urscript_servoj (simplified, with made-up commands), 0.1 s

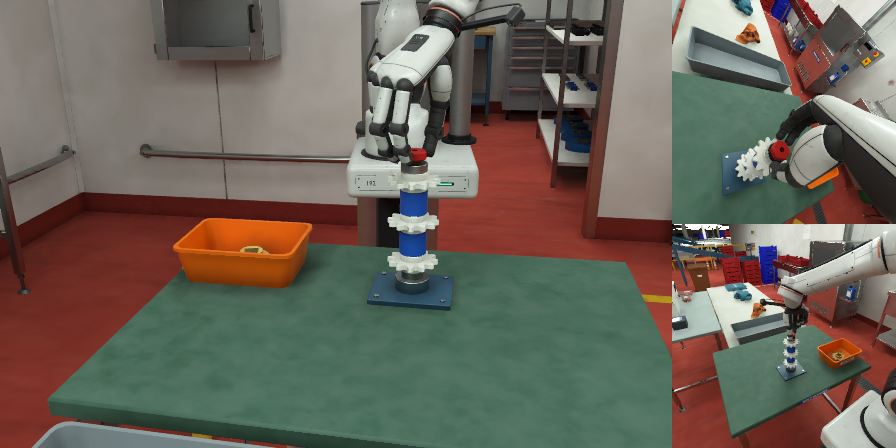R joints -17 -3 119 -57 62 65, 557 42 257, -2 0 -100, 73 -68 -1, 44, tips 21 33 177, 34 99 178, 9 99 178, -14 57 94, -30 55 85. Torso joints 577. Base. Camera 1603 39 517, -93 -11 -35, -11 99 -2
servoj([-0.2948, -0.0523, 2.0710, -1.0023, 1.0763, 1.1390])
rq_move(172)
set_thumb([0.021, 0.033, 0.177])
set_index([0.034, 0.099, 0.178])
set_middle([0.009, 0.099, 0.178])
set_ring([-0.014, 0.057, 0.094])
set_little([-0.030, 0.055, 0.085])
set_torso([0.577])
set_base([0.000, 0.000, 0.0000])

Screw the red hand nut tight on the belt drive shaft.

servoj([-0.2201, -0.1354, 2.1548, -0.8400, 0.8088, 0.8695])
set_thumb([0.021, 0.033, 0.176])
set_middle([0.009, 0.098, 0.178])
set_ring([-0.014, 0.057, 0.093])
